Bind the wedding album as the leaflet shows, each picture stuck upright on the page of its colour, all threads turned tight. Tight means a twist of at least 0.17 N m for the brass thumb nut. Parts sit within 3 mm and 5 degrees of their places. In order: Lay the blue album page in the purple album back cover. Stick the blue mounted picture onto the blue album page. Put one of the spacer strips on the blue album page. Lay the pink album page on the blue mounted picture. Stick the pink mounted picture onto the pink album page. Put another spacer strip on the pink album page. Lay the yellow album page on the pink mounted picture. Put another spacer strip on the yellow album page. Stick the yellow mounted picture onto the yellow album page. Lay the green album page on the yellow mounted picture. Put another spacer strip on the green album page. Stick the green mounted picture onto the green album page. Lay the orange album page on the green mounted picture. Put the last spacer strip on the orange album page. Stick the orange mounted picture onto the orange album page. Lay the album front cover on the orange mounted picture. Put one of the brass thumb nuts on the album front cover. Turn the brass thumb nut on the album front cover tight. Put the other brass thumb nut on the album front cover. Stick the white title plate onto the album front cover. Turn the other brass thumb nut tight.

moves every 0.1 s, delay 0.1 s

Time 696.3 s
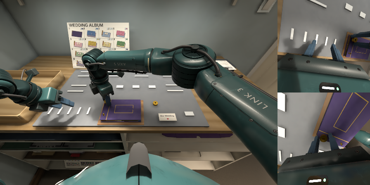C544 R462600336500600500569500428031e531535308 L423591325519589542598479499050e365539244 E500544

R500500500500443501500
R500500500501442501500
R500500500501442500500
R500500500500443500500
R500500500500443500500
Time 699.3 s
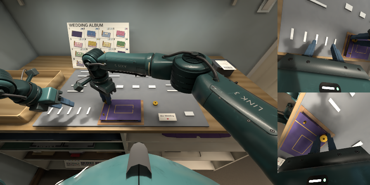C544 R462600336500600500426500567022e531539309 L423591325519589542598479499050e365539244 E500544

R500500500499559499500
R500500500499558500500
R500500500499558500500
R500500500499558499500
R500500500499558499500
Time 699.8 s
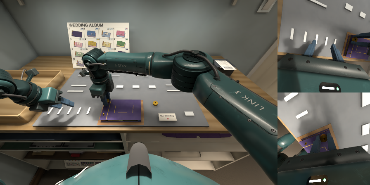C544 R462600336500600500528500596022e531538308 L423591325519589542598479499050e365539244 E500544

R500500500500559500500
R500500500500559500500
R500500500499558500500
R500500500499558500500
R500500500499558500500
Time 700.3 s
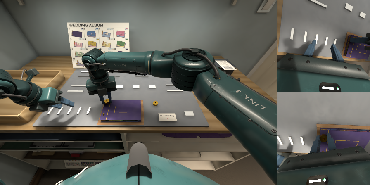C544 R462600336500600500599500516022e531537308 L423591325519589542598479499050e365539244 E500544

R500500500499558500500
R500500500499558500500
R500500500499559500500
R500500499499558500500
R500500499499558499500
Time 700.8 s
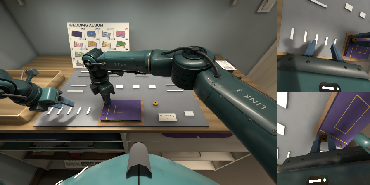C544 R462600336500600500557500418022e531536308 L423591325519589542598479499050e365539244 E500544

R500500500499554499500
R500500500499533500500
R500500500500512500500
hold
hold
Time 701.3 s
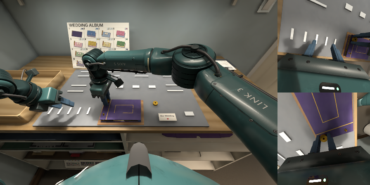C544 R462600336500600500486500401022e530535308 L423591325519589542598479499050e365539244 E500544

R500500500500496500510
R500500500500488500508
R500500500500470500500
R500500500500452500500
R500500500500444500500
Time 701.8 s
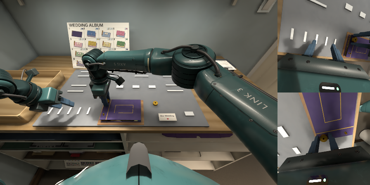C544 R462600336500600500510500400030e531535308 L423591325519589542598479499050e365539244 E500544

R500500500500443500500
R500500500500442500500
R500501500500442501500
R500501500500442501500
R500500500501442501500
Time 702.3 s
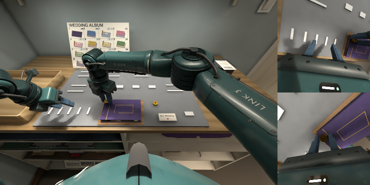C544 R462600336500600500593500463030e531537308 L423591325519589542598479499050e365539244 E500544

R500500500501443500500
R500500500501443500500
R500500500500442501500
R500500500500442501500
R501500500501443500500
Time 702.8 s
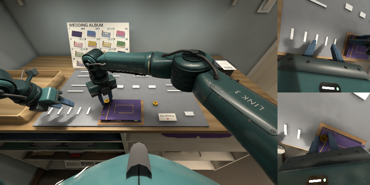C544 R462600336500600500574500567030e531538308 L423591325519589542598479499050e365539244 E500544

R501500500501443500500
R500500500500442500500
R500500500500442500500
R500500500500442501500
R500500500500442501500
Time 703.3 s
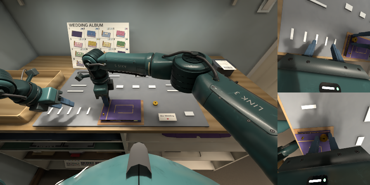C544 R462601336500600500473500596030e531539308 L423591325519589542598479499050e365539244 E500544

R500500500501443500500
R500500500501443500500
R500500500500442500500
R500500501500442500500
R500500500500442500500
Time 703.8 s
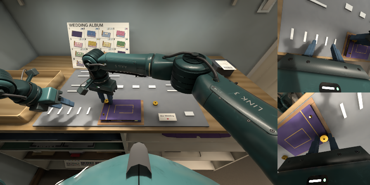C544 R462600336500600500402500519030e531540309 L423591325519589542598479499050e365539244 E500544

R500500499500443500487
R500500500500443501500
R500500500500450501500
R500500500500492500500
R500500500500536500500
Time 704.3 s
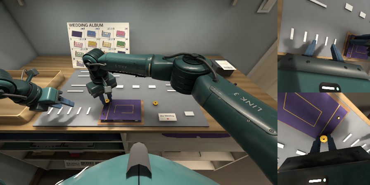C544 R462600336500600500436500423023e531540309 L423591325519589542598479499050e365539244 E500544

R500500500500555500500
R500500500499558499500
R500500500499558499500
R500500500500559499500
R500500500500558500500
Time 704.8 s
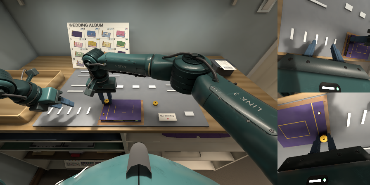C544 R462600336500600500400500505023e531540309 L423591325519589542598479499050e365539244 E500544

R500500500499558500500
R500500500499558499500
R500500500499558499500
R500500500500559499500
R501500500500559500500
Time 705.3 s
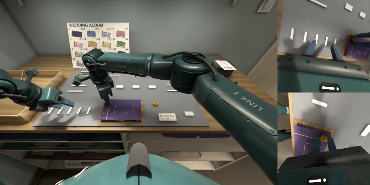C544 R462600336500600500461500592022e531539308 L423591325519589542598479499050e365539244 E500544

R501500500499558500500
R500500500499558500500
R500500500499558499500
R500500499499558500500
R500500499499558500500
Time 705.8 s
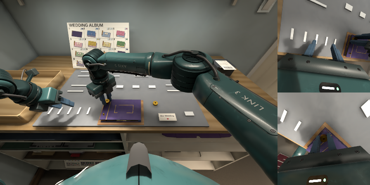C544 R462601337500600500566500575022e531538308 L423591325519589542598479499050e365539244 E500544

R500500500499558500500
R500500500499559500500
R500500500499559500500
R500500500499558500500
R500500500499558499500
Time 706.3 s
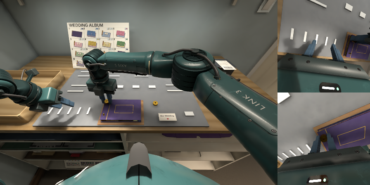C544 R462601336500600500596500473022e531537308 L423591325519589542598479499050e365539244 E500544

R500500500499558499500
R499500500499558499500e498494498
R499500500499559500500
R500500500500554500500
R500500499500533500500
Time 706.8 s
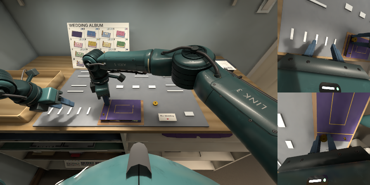C544 R462601337500600500517500401022e531535308 L423591325519589542598479499050e365539244 E500544

R500500500499512500500
hold
hold
R500500500500496500510
R500500500500488500508
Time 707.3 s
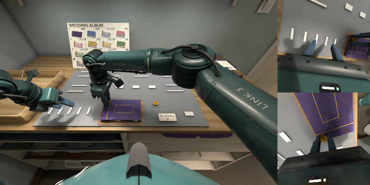C544 R462601337500600500487500401022e530535308 L423591325519589542598479499050e365539244 E500544

R500500500500470500500
R500500500500452500500
R500500500500444500500
R500500500500443500500
R500501500500442500500
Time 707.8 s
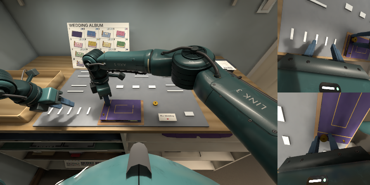C544 R462601337500600500551500414030e530536308 L423591325519589542598479499050e365539244 E500544

R500501500501442501500
R500500500501442501500
R500499500500443500500
R500500500500443500500
R500501500501442501500
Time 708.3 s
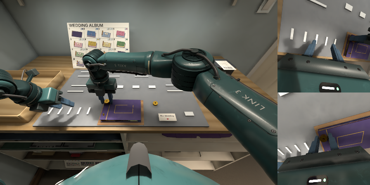C544 R462601337500600500600500507030e531537308 L423591325519589542598479499050e365539244 E500544

R500500500501442501500
R500500500500443500500
R500500500500443500500
R500500500500442500500
R501500500501442501500
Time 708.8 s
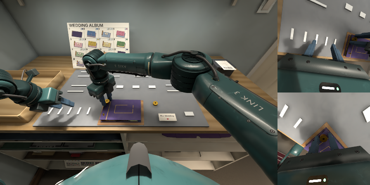C544 R462601336500600500538500592030e531539308 L423591325519589542598479499050e365539244 E500544

R500500500500443501500
R500500500500443500500
R500500500501443500500
R500500500501442501500
R500500500500442500500
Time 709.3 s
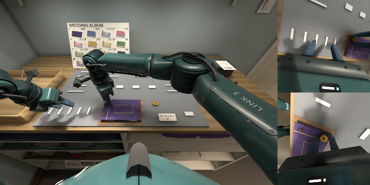C544 R462601336500600500435500576030e531540309 L423591325519589542598479499050e365539244 E500544

R500500500500443500500
R500500500500443500500
R500500500500442500500
R500500500500442501487
R500500500500443501500
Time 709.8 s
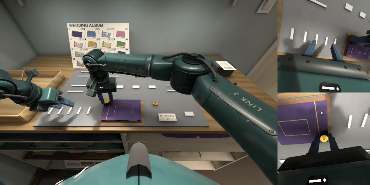C544 R462601337500600500403500475030e531540308 L423591325519589542598479499050e365539244 E500544

R500500500501451500500
R500501500500491500500
R500501500500535500500
R500500500500555499500
R500500500499559499500
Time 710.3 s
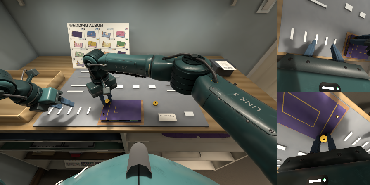C544 R462601337500600500419500442023e531540309 L423591325519589542598479499050e365539244 E500544

R500500500499559500500
R500500500500558500500
R500500500500558499500
R500500500499558499500
R500500500499559500500
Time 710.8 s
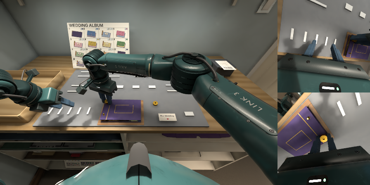C544 R462601336500600500412500548022e531540308 L423591325519589542598479499050e365539244 E500544

R500500500500559500500
R501500500499558499500
R501500500499558499500
R501500500499559499500
R500500500499558499500
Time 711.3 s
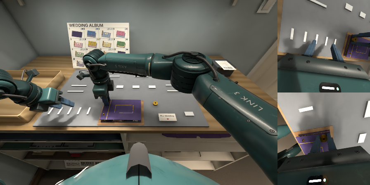C544 R462601337500600500505500600022e531539309 L423591325519589542598479499050e365539244 E500544

R500501500499558499500
R500501499500558500500
R500500499500558500500
R500500500499558500500
R500500500499559500500
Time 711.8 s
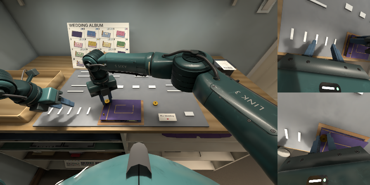C544 R462601336500600501592500539022e531538308 L423591325519589542598479499050e365539244 E500544

R500500500499559500500
R500500500499558500500
R500500500499558500500
R500500500499558500500
R500500500499558500500
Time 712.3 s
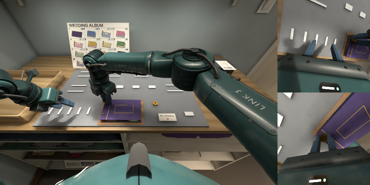C544 R462601337500600500575500433022e531537308 L423591325519589542598479499050e365539244 E500544

R500500500499559499500
R499500500499554499500
R499500500499533500500
hold
R500500499500502500500
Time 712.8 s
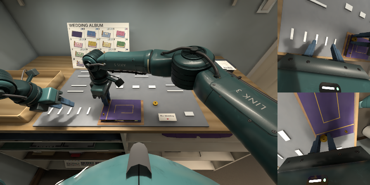C544 R462601337500600500489500401022e530536308 L423591325519589542598479499050e365539244 E500544

hold
hold
R500500500499496500510
R500500500499489500508
R500500500500471500500
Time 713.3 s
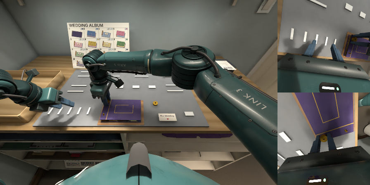C544 R462601337500600500489500401027e530536308 L423591325519589542598479499050e365539244 E500544

R500500500500453501500
R500501500500445500500
R500501500501444500500
R500500500500444501500
R500500500500444500500
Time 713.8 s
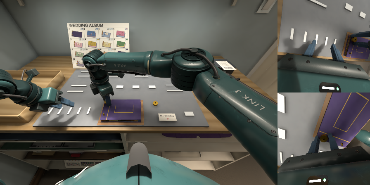C544 R462601337500600500567500426030e531537308 L423591325519589542598479499050e365539244 E500544

R501500500501444500500
R500500500501444501500
R500500501500444501500
R500500500500444500500
R500500500501444500500
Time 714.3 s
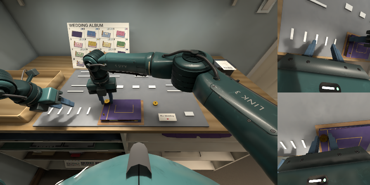C544 R462601337500600500597500524030e531538308 L423591325519589542598479499050e365539244 E500544

R500500500501444500500
R500500500500444500500
R500500500500444501500
R500500500500445501500
R500500500500445500500
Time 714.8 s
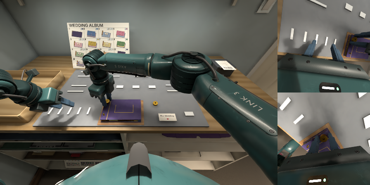C544 R462601337500600500525500597030e531539309 L423591325519589542598479499050e365539244 E500544

R500500500501444500500
R500500500501444501500
R500500500500444501500
R500500500500444500500
R500500500500444500500
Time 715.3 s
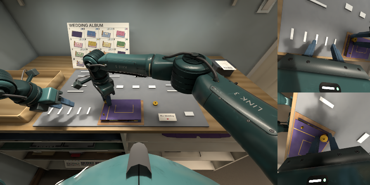C544 R462601337500600500427500568030e531540309 L423591325519589542598479499050e365539244 E500544

R500500500500444500500
R500501500501444500500
R500501500501444501487
R500500500500444501500
R500500501500452500500
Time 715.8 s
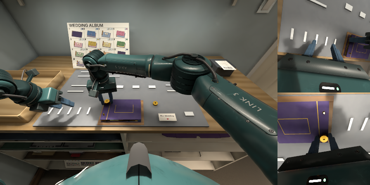C544 R462601337500600500405500468028e532541309 L423591325519589542598479499050e365539244 E500544

R500500501500492500500
R500500500500535500500
R500500500500555499500
R500500501499558499490
R500500501500558499500
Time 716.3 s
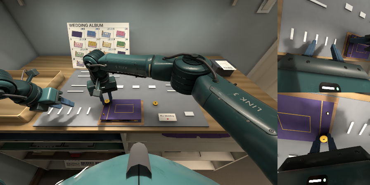C544 R462601336500600500403500476024e531541309 L423591325519589542598479499050e365539244 E500544

R500500501500558499500
R500500500500557500500
R500500500500557500500
R501500500499558499500
R501500500499558499500
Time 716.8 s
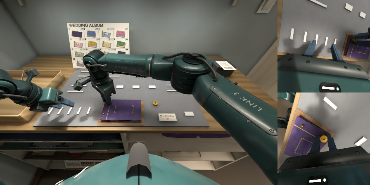C544 R462601336500600500435499576023e531540309 L423591325519589542598479499050e365539244 E500544

R501500500499558499500
R501500500499558500500
R500500500499558500500
R500501500499558499500
R500501500499558500500
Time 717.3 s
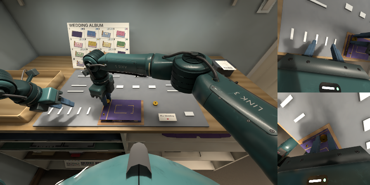C544 R462601337500600500539500592023e531539309 L423591325519589542598479499050e365539244 E500544

R500501500499558500500
R500501499499558500500
R500501499499558500500
R500501499499558500500
R500500499499558500500
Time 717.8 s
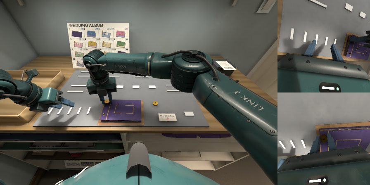C544 R462601337500600500600500506023e531538308 L423591325519589542598479499050e365539244 E500544

R500500499499558500500
R499501499499555500500
R499500499499534500500
hold
hold
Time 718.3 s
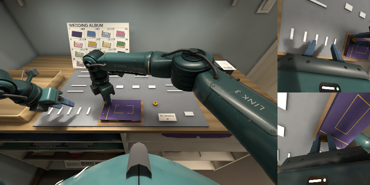C544 R462601337500600500563500422023e531537308 L423591325519589542598479499050e365539244 E500544

hold
R499500499500515500500
R499500499500527500500
R499500500499519500500
hold
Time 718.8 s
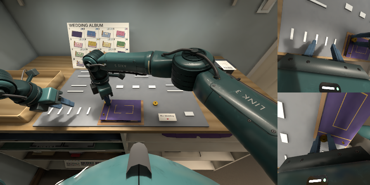C544 R462601337500600500544500410023e531537308 L423591325519589542598479499050e365539244 E500544

hold
R499500499500523500500
R499500499500542500500
R499500500499530500500
hold
